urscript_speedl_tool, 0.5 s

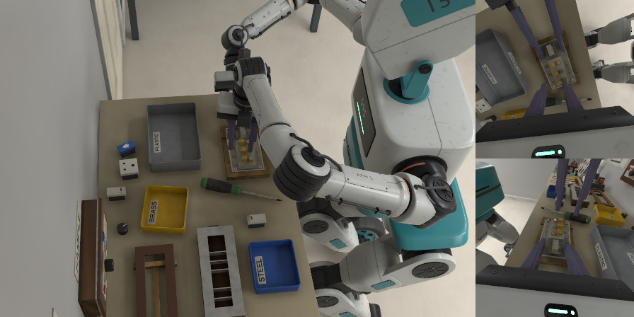R 80 1213 988, 12 53 -84, -99 1 -14, 50. L 71 1155 899, -2 100 0, 100 2 -9, 38. Base. Camera 1243, 4 80 59, 100 -5 0

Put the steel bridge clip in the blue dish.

speedl(in_tool([-0.013, -0.001, 0.009, 0.00, 0.00, 0.00]), a=5) # right
rq_move(156) # right
speedl(in_tool([0.111, -0.005, 0.007, -0.02, 0.01, 1.70]), a=5) # left
rq_move(179) # left
set_base([0.000, 0.000, 0.000])
